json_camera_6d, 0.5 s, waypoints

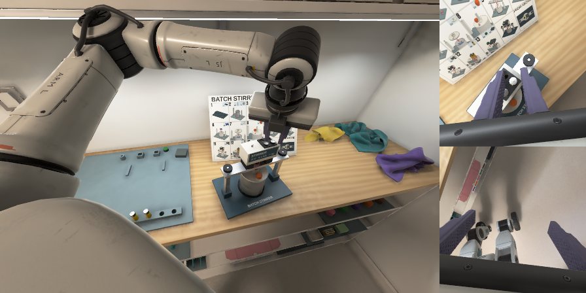R 393 172 152, 0 77 64, 53 55 -65, 128. L 163 -26 439, 23 36 90, 91 25 -34, 28. Base. Head 33 40. Camera 1359, 0 -77 -64
{"right": {"position": [0.393, 0.172, 0.152], "rotation": [0.850, -0.339, 0.403, 0.526, 0.547, -0.651], "gripper": 0.128}, "left": {"position": [0.163, -0.026, 0.439], "rotation": [0.347, -0.898, 0.270, 0.908, 0.250, -0.336], "gripper": 0.028}, "base": [0.000, 0.000, 0.000], "head": [0.575, 0.698]}

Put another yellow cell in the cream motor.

{"right": {"position": [0.393, 0.172, 0.153], "rotation": [0.850, -0.338, 0.403, 0.526, 0.547, -0.651], "gripper": 0.128}, "left": {"position": [0.173, -0.065, 0.487], "rotation": [0.314, -0.905, 0.287, 0.926, 0.226, -0.303], "gripper": 0.028}, "base": [0.000, 0.000, 0.000], "head": [0.575, 0.698]}
